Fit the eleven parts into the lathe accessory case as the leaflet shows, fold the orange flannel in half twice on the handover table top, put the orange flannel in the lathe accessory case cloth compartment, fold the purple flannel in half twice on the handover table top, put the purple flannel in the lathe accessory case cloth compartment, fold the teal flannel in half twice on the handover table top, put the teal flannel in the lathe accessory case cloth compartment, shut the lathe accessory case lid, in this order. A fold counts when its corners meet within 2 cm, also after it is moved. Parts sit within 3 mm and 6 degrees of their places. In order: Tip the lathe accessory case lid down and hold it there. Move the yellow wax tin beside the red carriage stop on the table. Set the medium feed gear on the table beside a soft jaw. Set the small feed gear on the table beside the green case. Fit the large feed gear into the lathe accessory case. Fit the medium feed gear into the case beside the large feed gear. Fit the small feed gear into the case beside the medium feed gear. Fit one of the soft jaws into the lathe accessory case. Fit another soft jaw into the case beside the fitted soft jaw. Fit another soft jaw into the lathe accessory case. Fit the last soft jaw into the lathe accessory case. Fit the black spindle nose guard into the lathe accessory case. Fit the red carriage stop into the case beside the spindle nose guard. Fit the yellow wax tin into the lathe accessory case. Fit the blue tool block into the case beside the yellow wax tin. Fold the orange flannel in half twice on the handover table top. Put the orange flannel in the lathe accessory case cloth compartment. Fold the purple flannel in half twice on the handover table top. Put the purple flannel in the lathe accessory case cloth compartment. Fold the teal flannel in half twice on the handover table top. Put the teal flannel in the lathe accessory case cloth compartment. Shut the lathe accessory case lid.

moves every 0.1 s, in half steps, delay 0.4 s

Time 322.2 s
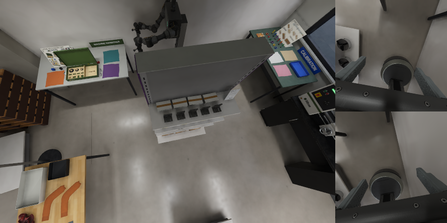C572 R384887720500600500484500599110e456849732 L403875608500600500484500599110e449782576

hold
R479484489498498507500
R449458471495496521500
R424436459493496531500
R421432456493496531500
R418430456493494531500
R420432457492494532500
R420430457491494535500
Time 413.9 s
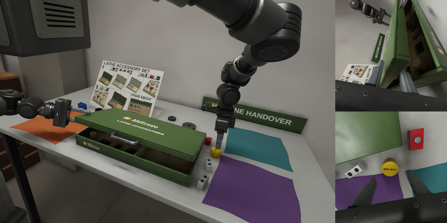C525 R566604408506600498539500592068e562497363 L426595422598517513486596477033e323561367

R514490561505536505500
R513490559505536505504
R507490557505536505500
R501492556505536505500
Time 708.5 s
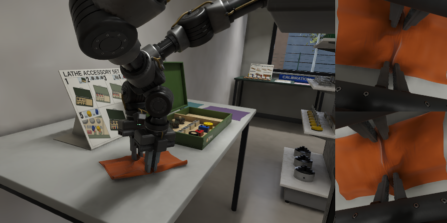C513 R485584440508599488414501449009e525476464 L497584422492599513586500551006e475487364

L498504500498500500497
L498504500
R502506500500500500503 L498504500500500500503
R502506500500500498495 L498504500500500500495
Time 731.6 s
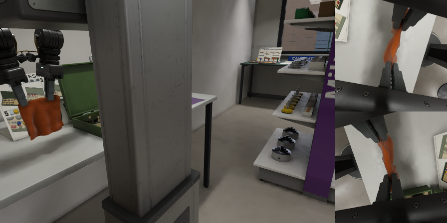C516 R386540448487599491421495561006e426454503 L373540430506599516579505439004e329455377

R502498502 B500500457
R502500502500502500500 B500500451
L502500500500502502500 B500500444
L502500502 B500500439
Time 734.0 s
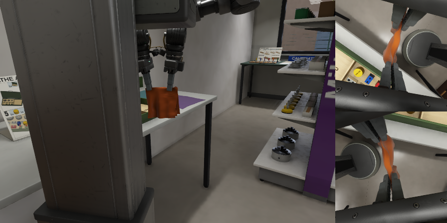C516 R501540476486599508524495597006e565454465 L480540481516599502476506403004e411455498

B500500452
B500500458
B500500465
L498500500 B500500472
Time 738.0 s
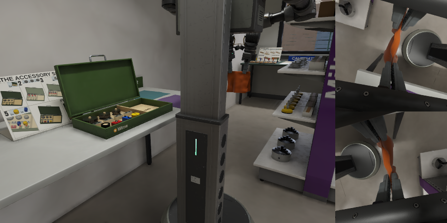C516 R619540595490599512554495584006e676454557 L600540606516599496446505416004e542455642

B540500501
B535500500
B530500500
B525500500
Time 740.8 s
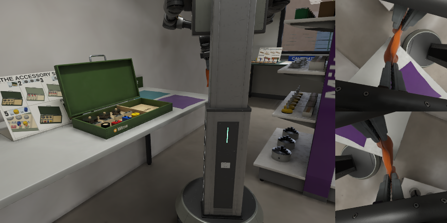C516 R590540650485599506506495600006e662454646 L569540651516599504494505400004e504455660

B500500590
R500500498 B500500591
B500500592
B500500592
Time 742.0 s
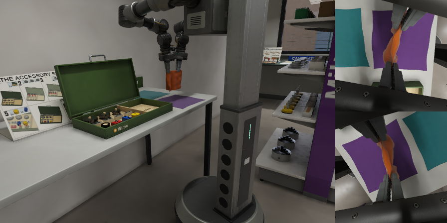C516 R512540632485599494435495576006e567454678 L495540618508599514564505424004e443455580

B500500575
B500500571
B500500568
B500500564
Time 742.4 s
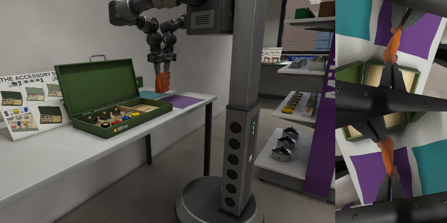C516 R492540615487599490419495559005e534454672 L480540597505599516581505441004e438455547

B500500559
R502500502 B500500554
L500498502 B500500550
B500500545
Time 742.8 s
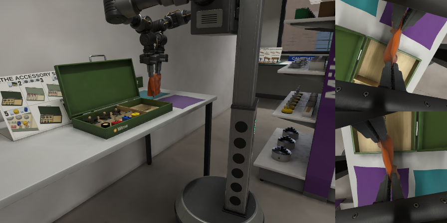C516 R479540597489599488409495541005e509454662 L471540577502599516591505459004e440455519

B500500539
L502500502 B500500533
B500500528
B500500523
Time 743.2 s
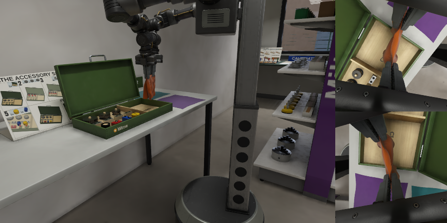C516 R472540582491599486404495527005e491454650 L467540561499599516596505473003e446455498

R502498502 B500500516
R502500502 L500502502 B500500510
hold
R500502502
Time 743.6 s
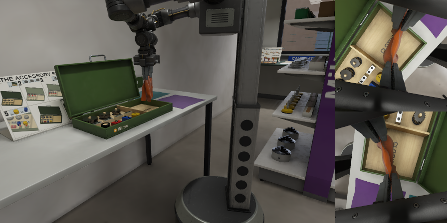C516 R469540573493599486402495518005e480454641 L466540551498599516598505482003e451455486

hold
hold
hold
hold
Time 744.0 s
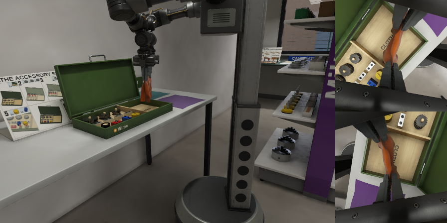C516 R469540570493599486401495515005e477454638 L466540549497599516599505485003e453455482

hold
hold
hold
hold
hold
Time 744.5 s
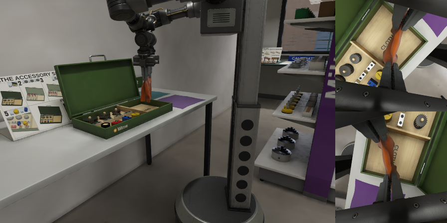C516 R469540571493599486401495515005e477454638 L466540549497599516599505484003e453455482

hold
hold
R488506508500508500500 L484506508500508500500
R478512516500516502500 L466512516500514502500
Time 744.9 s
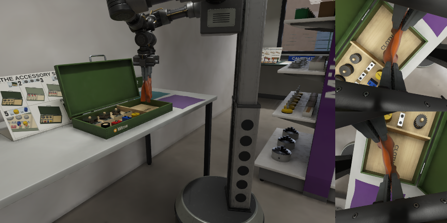C516 R469540571493599485401495515005e477454638 L466540549497599516599505484003e453455482

R470516520500518502500 L456516523500518502500
R470516520500518502500 L456516523502518502500
R470514518500520504500 L456516523502520502500
R472514516502520504500 L458514520502518504500
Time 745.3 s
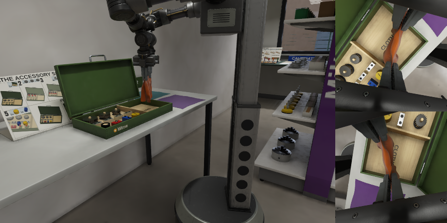C516 R468540571493599486402495517005e477454639 L465540550497599516598505483003e453455482

R472514516502520502500 L458514520500518504500
R472516516500518502500 L458514522500518502500
R470516518500520502500 L456516525502520502500
R470514518502520502500 L458514524502520502500
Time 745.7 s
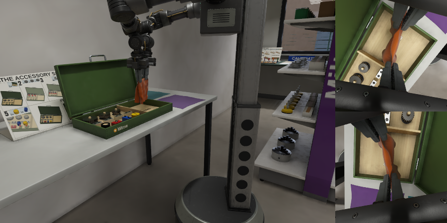C516 R462544575489599487405494530005e479457641 L456544554499599517595506470003e453456485

R470514516502520502500 L458516522502518504500
R472514514502518502500 L458514522502518504500
R476516514500518502500 L462516518500518502500
R478516512500516502500 L468516518500516502500
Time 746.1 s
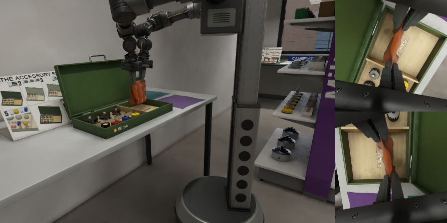C516 R456547578486598489410492543005e479459641 L447547559500598518590508457003e454456490

R486520508500510502500 L480520512500510502500
R496522500500506502500 L492522504502506502500
R504524496 L502522498
R510522492 L508522492
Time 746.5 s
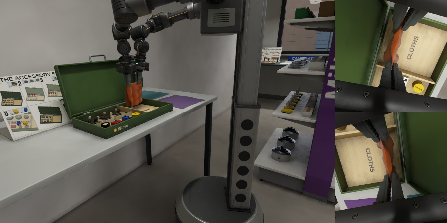C516 R450550582484598492417491555005e480461641 L438550563501598519583510445003e455457497

R514516488502500502500 L514518488
R518512486e498506488 L520514486
R522510484e498504488 L522508486e496500478
R522508484 L522508484500500502500
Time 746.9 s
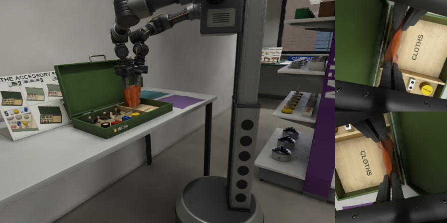C516 R449555582483598493420490559006e480464640 L436554565501598519580511441003e456459500

R524508484502500502500 L522506482
R524508484 L524508482502500502500
R524510482 L524510484
R524512484502500502500 L522514484502500502500
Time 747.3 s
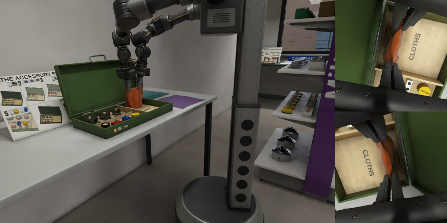C516 R452557580482598494420489559006e480466638 L439558562501598519580511441003e456461497

R524514484 L522516484502502502500
R522516484502500502500 L524516484
R522516484502500502500 L524516484502500502500
R522516484502500502500 L522514484502500502500
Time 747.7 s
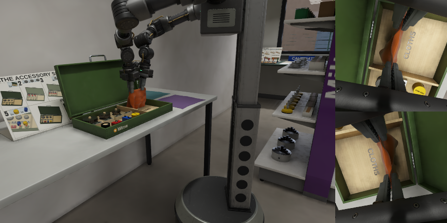C516 R457559576481598495420488559006e480468635 L444559559499598520580513441003e455463491

R514510490 L514510488502500502500
hold
hold
hold
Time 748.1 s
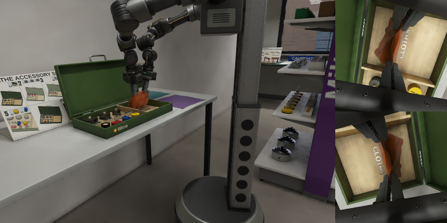C516 R461562573479598496420485559006e480471632 L449562555498598521580514441003e456465487

hold
hold
L500498500
hold
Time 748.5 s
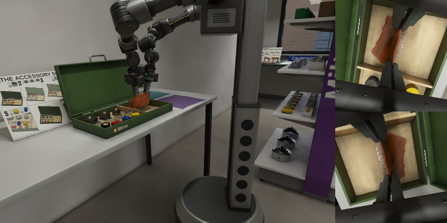C516 R463564572479598497421485559006e481473631 L450564554497597522579516441003e456467484

hold
hold
R508510494500500502500 L506510496500500502500
R514520490502500504500 L514520490502500504500
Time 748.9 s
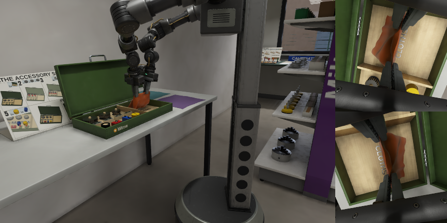C516 R463564572479598497421485559006e481473631 L450564554497598522579516441003e456467485

R520526486504500506500 L518526486504500504500
R520524486 L518524484504500504500
R518524486502500504500 L518524486504500504500
R516526488504500504500 L518524488502500506500
R518526488504500504500 L518526488502500504500
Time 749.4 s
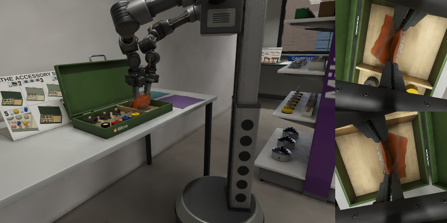C516 R464566571478597497421484559006e481474629 L452566553496597522579517441003e456468484

R520524488502500504500e504516476 L518526488502500504500e508516486
R518524488502500504500 L518524488504500504500e508514484
R518526488504500504500 L518526486504500504500
R518526486504500504500 L518526486504500504500
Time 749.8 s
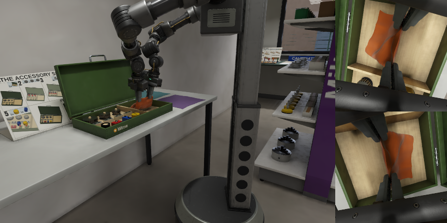C516 R468571568475597500421480558006e482479625 L455571550493597525579520442003e458472479

R518526486502500504500 L518524488504500504500
R516524488502500504500 L518522488502500506500
R516520490502500504500 L514520490502500504500
R514516492502500504500 L512518490502500504500
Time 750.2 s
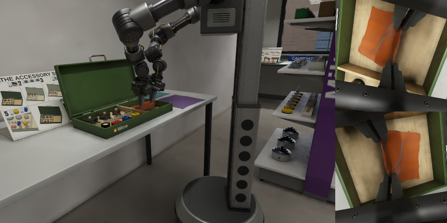C516 R471576565472596502422476558005e484483620 L459576548491596527578524442003e460476476

R510512494 L508514494
R506510496502500502500 L508510496502500502500
R506508496502500502500 L506508498502500502500
L504504498
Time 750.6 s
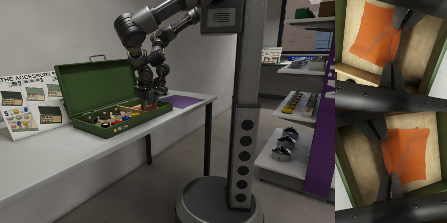C516 R475581563469595503423473557005e486487616 L462581545488595528578527443003e462480473

hold
hold
hold
hold
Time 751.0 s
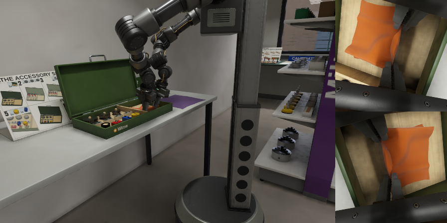C516 R476583562468595504423471557005e487489614 L464583544486595530577529443003e463482471

R502500498498500498505 L502500498498500498510
R506500496496500496515 L506500496496500496516
R508502494496500494500 L508500494496500494500
R510502494496500494500 L510500494496500494500
R510500492496500494500 L510500492496500494500
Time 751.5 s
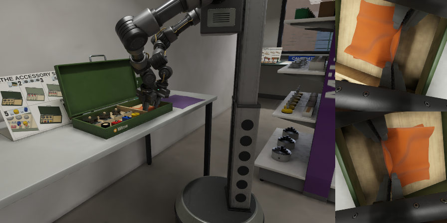C516 R477583562468595504423471557005e487489614 L464583544486594530577529443003e463483471

R512500492496500494500 L512500492496502494500
R512500490494500492500 L512500492496500494500
R514500492494500492500 L512500492494500492500
R512498492496500494500 L512498492494500492500
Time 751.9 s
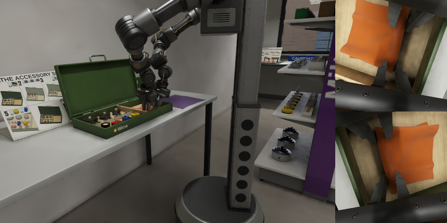C516 R478584561471596502422476558020e487489615 L465583543490596527578524443019e463482472

R512494492496500494500 L510494494494500494500
R508488494496500494500 L508488494496500496500
R504480498496500496500 L504482496498500496503
R500474500496500496500 L502474498498500496500
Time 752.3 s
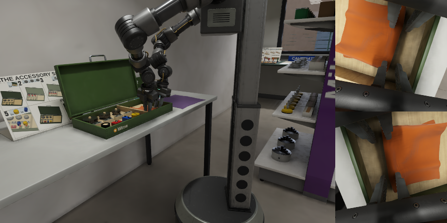C516 R481584559476597498421482558020e488490616 L468583541495597524579519442019e463482472

R498470500498500496509e486478508 L500470502496500496507
R498464502498500496500e484474506 L498464502496500496500e484470510
R498460502498500496516 L498460502496500494507
R496456502496500496500 L496456502
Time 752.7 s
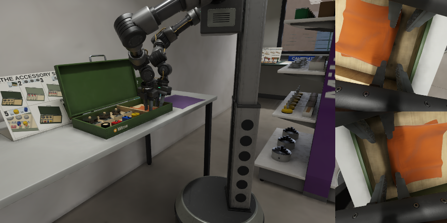C516 R482581558479598496420486559020e487489617 L469581540498598521580515441022e462480473

R496454502496500496508 L496454504498500496507
R494454504498500496500 L496454504496500496500
R496458504498500496500e480458504 L496456504496500496500
R498472502 L498472502
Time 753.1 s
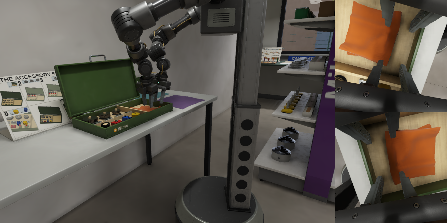C516 R481573558482598494420489559036e484484619 L469573540501598519580510441036e459475474

hold
hold
L500500500
L496502504500500500491
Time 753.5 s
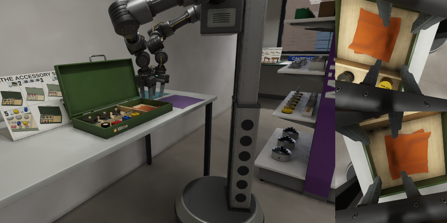C516 R480564559485598492420493559045e481478622 L468564541503599517580508441043e457468475

L478508518498500500500
L460516534496500502482
L451518545494500502500
L449520545492500502488
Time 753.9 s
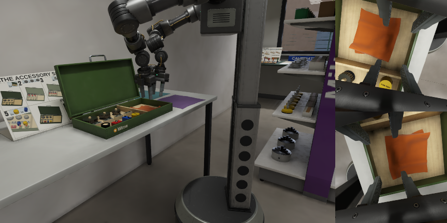C516 R481564559485598492420493559045e481476622 L468564541503599517580507441043e456467475

L449520545494500504500
R500500500 L449520543494500504494e509502568
L454522539496500504500e511504566
L458526534496498504500
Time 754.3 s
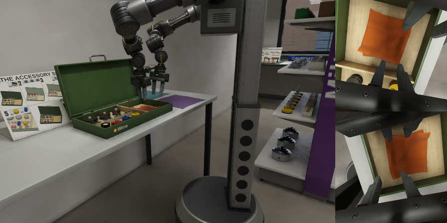C516 R481564559485598492420493559045e480476621 L460567548503599514580506441019e456468483

L470532528
L476536522
L482536516
L486532510
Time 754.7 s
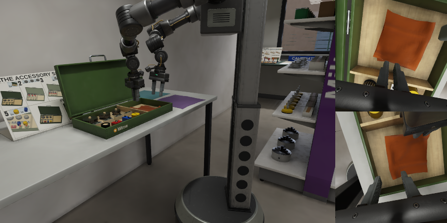C516 R480564559485598492420493559045e481476622 L450571556501600510580505440011e458469497

L488528504
L492524498
L492520494
L492516492
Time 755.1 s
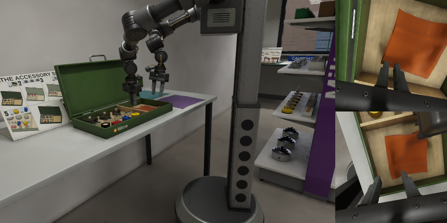C516 R480564559485598492420493559045e481476622 L445578561500600509581505441011e462473506

L492514492
L494510490
L494506490
L492504488
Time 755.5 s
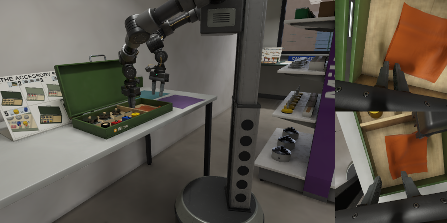C516 R480564559485598491420493559045e481476622 L443583560500600509581506441011e464477509

hold
hold
L500500500
hold
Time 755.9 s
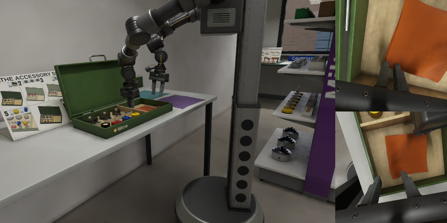C516 R480564559485598491420493559045e481476622 L442585558500600509581506441011e465478509

hold
L500490500
L500482500
L500476500
L506474498
L514464492
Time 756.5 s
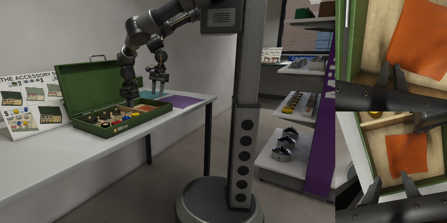C516 R480564559485598491420493559045e481476622 L441585558500600509581506441011e465478509

L522454482500500500503
L530450474
L532450466502502498518e475464440
L533456456504502496500e479468428
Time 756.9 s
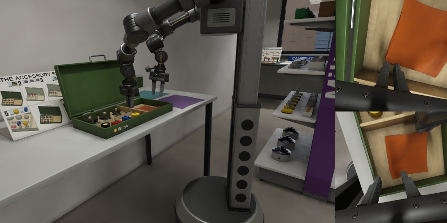C516 R480564559485598491420493559045e481476622 L441582558500600509581506441011e463476506

L531458446508500494516e483474412
L529462440510500494500e489478402
L527466440510500494500e493478408
L520480460
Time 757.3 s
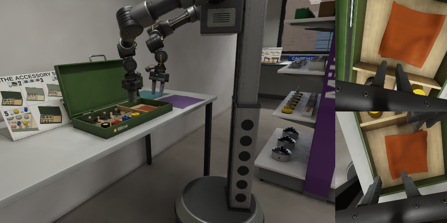C516 R480564559485598491420493559045e481476622 L447571553500600510580506441028e458469495

L508492484
hold
L500500504
hold
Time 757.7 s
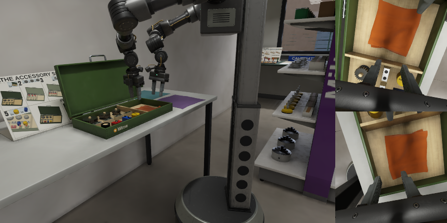C516 R480564559485598491420493559045e481476622 L453563541503599516580507441044e455464477

hold
L500500496
R500498498
hold
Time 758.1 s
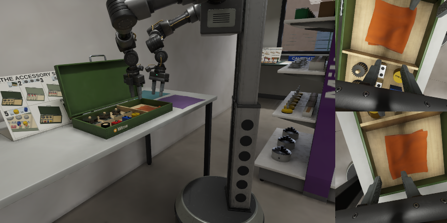C516 R480564559485598491420493559045e480476622 L454562539504599516580507441044e455463475

hold
hold
hold
B500500498
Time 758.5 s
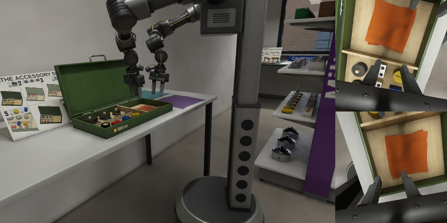C516 R480564559485598492420493559045e480476621 L454562539504599516580507441044e455463474

B500500490
B500500477
B500500463
L502500504500502500500 B500500451
